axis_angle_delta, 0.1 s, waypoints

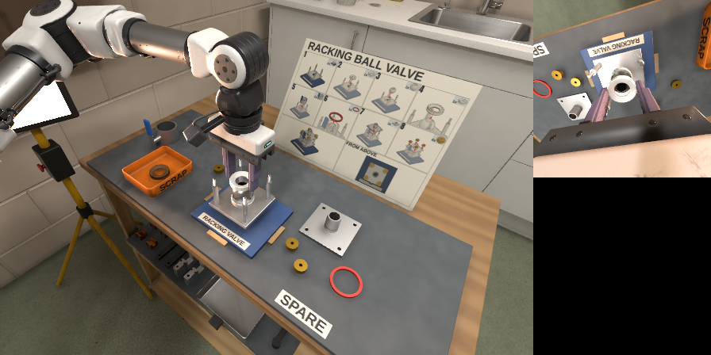R 595 -251 127, -1 0 -100, 14 99 0, 47. Camera 263 -472 504, 65 33 -69, 49 -87 5

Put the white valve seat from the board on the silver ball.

position: 0.0 0.0 -0.1; rotation: 0.02 -0.63 0.78 0.5; gripper: 4.1
